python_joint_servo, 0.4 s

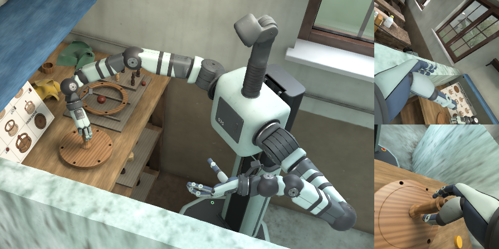R joints 105 40 6 47 -48 -70 -79, 533 -384 110, -1 -1 -100, 5 100 -1, 43, tips 13 11 105, 20 67 105, 5 67 105, -8 34 56. L joints 151 103 64 141 36 1 33, 422 215 445, 34 -93 10, -92 -31 25, 81, tips 13 10 103, 18 -89 104, 3 -89 105, -11 -90 102. Torso joints 756. Base. Camera 1026 869 1553, -44 -54 -72, -83 55 9
right.servo_j([1.834, 0.698, 0.101, 0.813, -0.834, -1.219, -1.377])
right.gripper.move(0.043)
right.move_thumb(0.013, 0.011, 0.105)
right.move_index(0.020, 0.067, 0.105)
right.move_middle(0.005, 0.067, 0.105)
right.move_ring(-0.008, 0.034, 0.056)
left.servo_j([2.635, 1.805, 1.122, 2.467, 0.632, 0.009, 0.579])
left.gripper.move(0.081)
left.move_thumb(0.013, 0.010, 0.103)
left.move_index(0.018, -0.089, 0.104)
left.move_middle(0.003, -0.089, 0.105)
left.move_ring(-0.011, -0.090, 0.102)
torso.move(0.756)
base.move(0.000, 0.000, 0.000)

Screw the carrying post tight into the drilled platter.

right.servo_j([1.712, 0.698, 0.310, 0.646, -0.760, -1.469, -1.543])
right.gripper.move(0.037)
right.move_thumb(0.013, 0.014, 0.104)
right.move_index(0.020, 0.065, 0.105)
right.move_middle(0.005, 0.065, 0.105)
right.move_ring(-0.008, 0.035, 0.056)
left.servo_j([2.635, 1.805, 1.123, 2.468, 0.633, 0.009, 0.580])
